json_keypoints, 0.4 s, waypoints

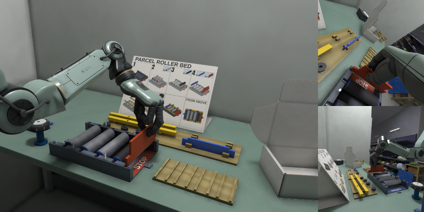R 634 -147 924, -13 -11 -99, 13 -99 9, 2, tips 19 44 148, 30 65 150, 7 65 150, -13 52 67. Camera 15 -529 1283, 81 46 -35, 51 -86 6
{"arm": {"points": [649.0, -133.9, 1042.7, 632.1, -135.9, 923.4, 634.9, -157.2, 925.3], "thumb": [19.5, 44.4, 148.1], "index": [30.1, 64.9, 149.7], "middle": [7.4, 65.1, 149.6], "ring": [-13.4, 51.8, 67.2]}}

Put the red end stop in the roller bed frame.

{"arm": {"points": [649.6, -133.6, 1039.3, 632.8, -136.5, 920.1, 635.4, -156.2, 921.9], "thumb": [22.5, 68.1, 138.8], "index": [27.8, 52.9, 144.7], "middle": [7.1, 53.7, 144.1], "ring": [-13.3, 51.9, 67.2]}}
